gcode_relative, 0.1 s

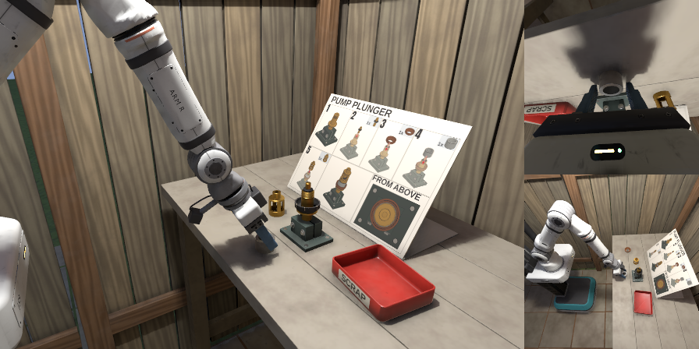R 625 -44 29, 50 -4 -87, 8 100 0, 52. Camera 304 -634 463, 43 81 -39, 88 -47 -1

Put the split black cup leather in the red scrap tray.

G91 G1 X1.2 Y-0.1 Z5.9
